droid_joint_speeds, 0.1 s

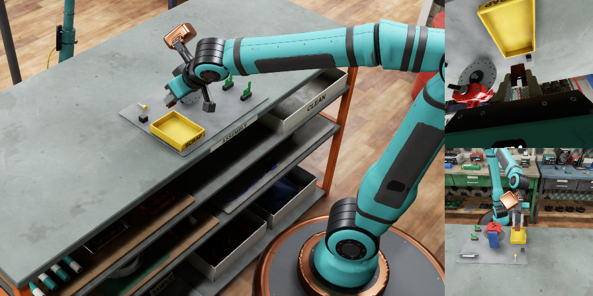R joints -30 -17 124 -25 41 42, 548 211 119, 60 3 -80, -5 100 0, 29. Camera -399 1029 1071, 51 -54 -67, -70 -71 4

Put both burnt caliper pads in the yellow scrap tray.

[-0.03, 0.03, 0.09, -0.09, -0.09, 0.13, 0.82]
